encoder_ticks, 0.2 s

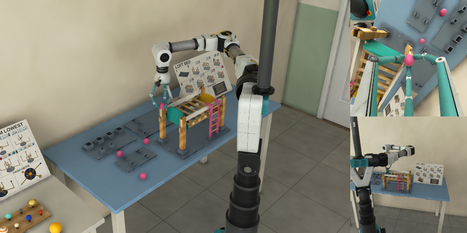R joints 103 67 -102 101 -87 88 -116, 488 -327 225, 2 -1 -100, 86 -51 2, 22, tips 0 -18 197, 16 10 198, -14 9 197. Torso joints 378. Base. Camera -35 1464 1296, 21 -83 -52, -97 -25 0
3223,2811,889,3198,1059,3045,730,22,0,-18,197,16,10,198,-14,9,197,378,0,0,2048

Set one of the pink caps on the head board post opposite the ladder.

3212,2810,884,3195,1054,3035,729,7,0,6,189,-16,-9,183,20,-11,180,377,0,0,2048
